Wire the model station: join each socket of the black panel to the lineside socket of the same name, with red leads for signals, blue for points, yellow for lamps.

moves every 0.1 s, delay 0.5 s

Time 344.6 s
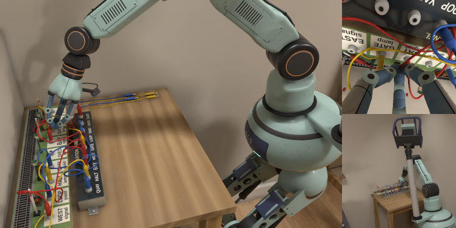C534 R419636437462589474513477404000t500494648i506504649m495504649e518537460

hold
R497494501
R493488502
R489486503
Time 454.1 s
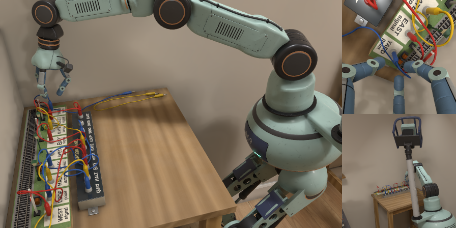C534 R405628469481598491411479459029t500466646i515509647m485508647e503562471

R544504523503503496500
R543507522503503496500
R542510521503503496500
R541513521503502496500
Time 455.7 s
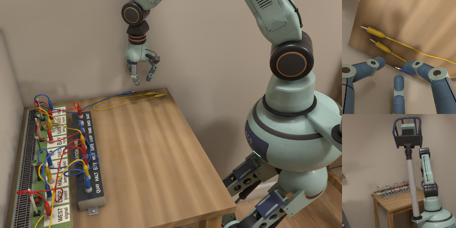C534 R475638507499600509404501472029t500466646i515509647m485508647e538519477

R500509501499504501500
R501517501498507501500
R501519501498506501500
R501517502499505501500m499500500
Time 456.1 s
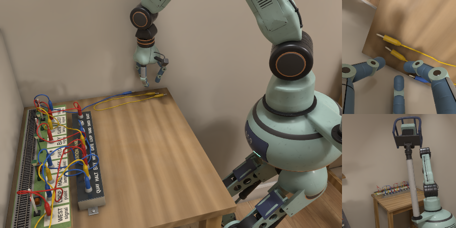C534 R481640510501599511404504472029t500466646i515509647m485508647e539519478

R500514502
R499512501
R499509501
R499506501
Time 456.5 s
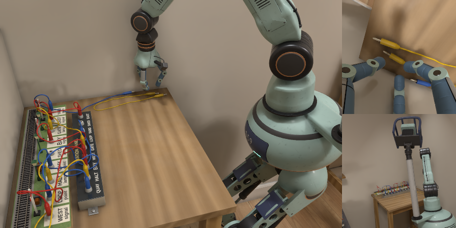C534 R482645510501600509402503478028t500466646i515509647m487509647e537520479

R500504501m498500500
R500504501
hold
hold
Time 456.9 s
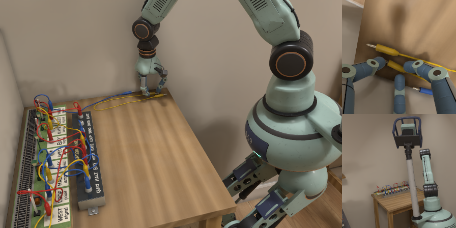C534 R482651510501600510402502482028t500466646i515509647m488509646e533523480

Ri499499500m500498500
Rm500499500
hold
hold
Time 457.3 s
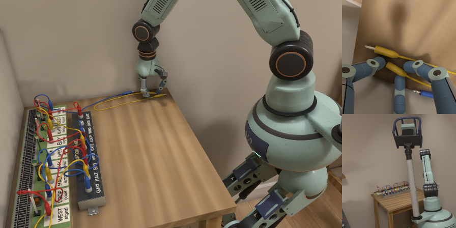C534 R482652510500600510402502482028t500466646i515509647m488509646e532523480

hold
hold
Rm499500500
hold
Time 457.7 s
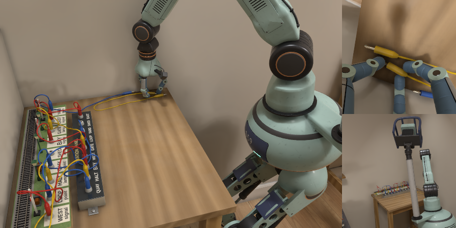C534 R482652510500600509402502482027t500466646i514508647m489508646e532524480

hold
R499501500500499494500i501500500
R498500499502497487500
R498500498503496484500
R498500497503496484500
R499500498504496484500t500499500i500500501
R499500498505496484500m501500500
R498500497505497485500
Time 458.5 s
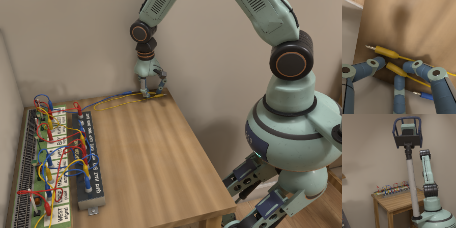C534 R482652510504599509402506481026t500466646i514508647m489508645e531525480

R499500497505496485500
R499501497505496484500
R499501496506496484500
R499501496506496485500
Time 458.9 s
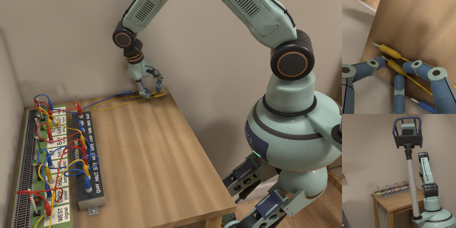C534 R482652509527595516408530476026t500466646i514507646m488508646e524531479

R500501497506496486500
R500501499504498492500
hold
hold
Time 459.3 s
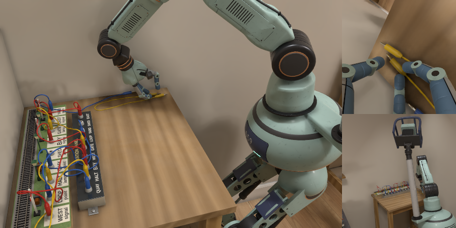C534 R482651508549583526421555474026t500465646i513507647m489508646e516540478

hold
hold
hold
hold
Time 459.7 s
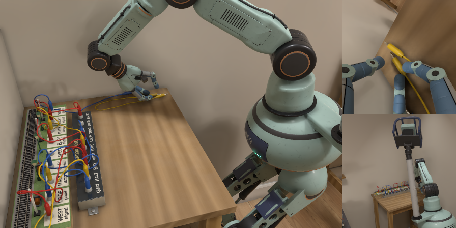C534 R482651507560572534431569476026t500465646i513507647m489508646e509549475

Ri499500500m500499500
hold
hold
Ri499500500
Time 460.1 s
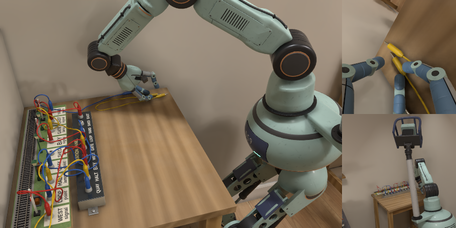C534 R482651507560572534431568476026t500465646i513507647m489508646e509549475

hold
hold
hold
hold
hold
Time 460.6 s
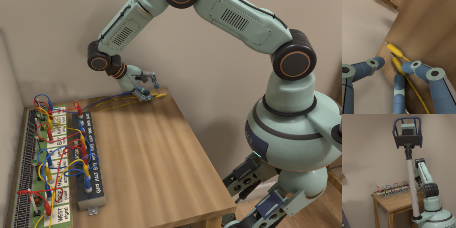C534 R482651507560572534431568476025t500465646i513507647m489507646e509549475

R500497500499500501500m499500501
R501493500498500503500
R503491501496500508500
R504491502493500512500
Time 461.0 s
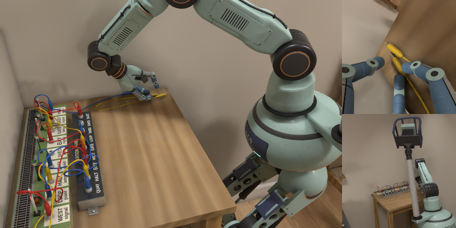C534 R482651507560572534431568476025t500465646i512507647m489507646e509549475

R507493503492501514500
R509496504492501515500
R509499504492500515500
R509501504492500515500
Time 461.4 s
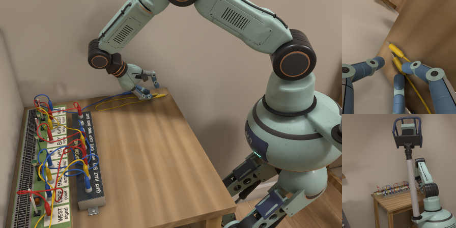C534 R482650507559574533430567474026t500465646i512507647m488507646e511547475

R507503503493501513500
R505505503494501511500
R503506502496500507500
R501505500
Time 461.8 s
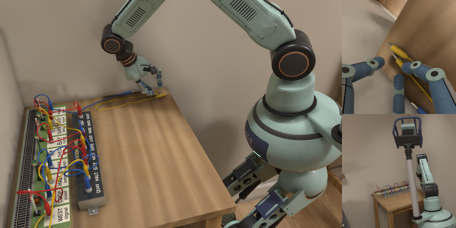C534 R485648508542587524418548469026t500465646i512507647m488507646e520535477

R500505500
R499505500
R496503499i500499500
R493501498
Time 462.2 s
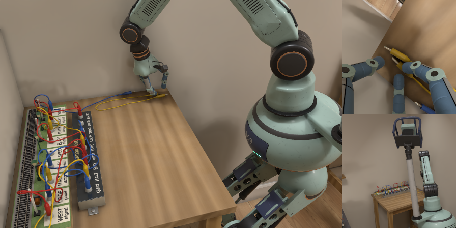C534 R487649509524596513410527465026t500465646i512507647m488507646e528527479

R492500498m501500500
R491500498
R491500498i500501500
R491500498
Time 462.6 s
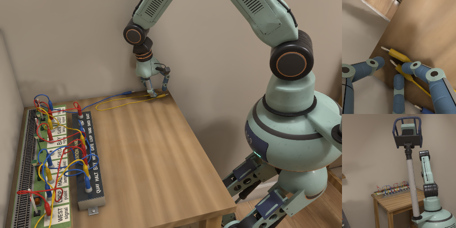C534 R487652509522597512410524465026t500465646i512507647m488507646e528527480

R495497498i499501500
R500493499i499501500m501501500
R510489500500498500500
R519486500499496500500
